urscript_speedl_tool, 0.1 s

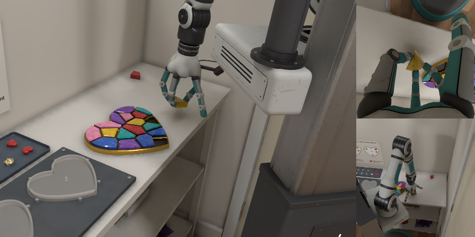R 61 477 980, -4 100 0, -91 -4 -42, 34, tips 0 -24 147, 100 -32 139, 15 21 147, -16 21 146, -100 -33 140. Base. Camera 535, 6 48 87, 99 -12 0

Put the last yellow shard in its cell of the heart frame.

speedl(in_tool([0.071, 0.120, 0.013, -0.11, -0.10, 0.59]), a=5)
rq_move(223)
set_thumb([0.000, 0.000, 0.000])
set_index([0.000, 0.000, 0.000])
set_middle([0.000, 0.000, 0.000])
set_ring([0.000, 0.000, 0.000])
set_little([0.000, 0.000, 0.000])
set_base([0.000, 0.000, 0.00])
